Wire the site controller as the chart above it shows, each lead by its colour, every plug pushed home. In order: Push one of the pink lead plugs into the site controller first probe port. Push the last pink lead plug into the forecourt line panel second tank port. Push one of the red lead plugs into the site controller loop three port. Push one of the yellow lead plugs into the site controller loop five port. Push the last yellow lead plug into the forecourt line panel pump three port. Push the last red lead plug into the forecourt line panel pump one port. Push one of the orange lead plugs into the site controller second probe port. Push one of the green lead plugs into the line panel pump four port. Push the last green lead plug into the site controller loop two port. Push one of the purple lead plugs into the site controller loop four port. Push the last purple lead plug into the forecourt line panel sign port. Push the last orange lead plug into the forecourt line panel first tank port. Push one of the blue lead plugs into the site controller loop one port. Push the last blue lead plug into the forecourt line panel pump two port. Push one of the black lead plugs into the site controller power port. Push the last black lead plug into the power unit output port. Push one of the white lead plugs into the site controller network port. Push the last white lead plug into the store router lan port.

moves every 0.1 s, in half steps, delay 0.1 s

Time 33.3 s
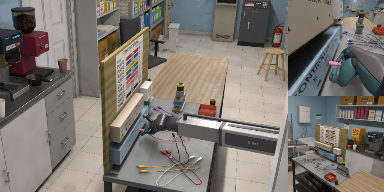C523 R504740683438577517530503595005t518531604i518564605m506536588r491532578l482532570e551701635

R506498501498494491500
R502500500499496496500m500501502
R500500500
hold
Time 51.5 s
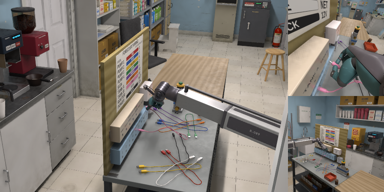C523 R511709696454589509532507595000t519538604i519557604m507533570r492529564l483531557e548668651

R493496503495488483500
R495496503496488481500t500518484
R495494503496486481500
R493494503495486483500
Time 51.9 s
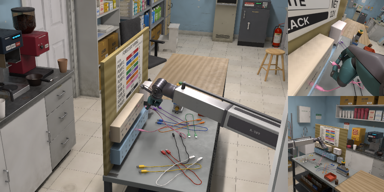C523 R510709696467594502523506597000t519538604i519557604m507533570r492529564l483531557e544664654

R491496502
R491500502498498498500
R491500502
R493500503
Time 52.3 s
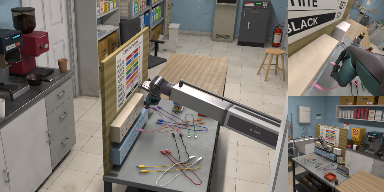C523 R509708697471596499520507598000t518538604i519557604m507533570r492529564l483531557e542663656

R495500503
R496500501
hold
hold
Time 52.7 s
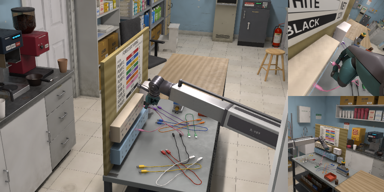C523 R508708697471596500520507598000t518538604i519557604m507533570r492529564l483531557e541663656

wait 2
R498500502
hold
R494500501
R490498500501502504500
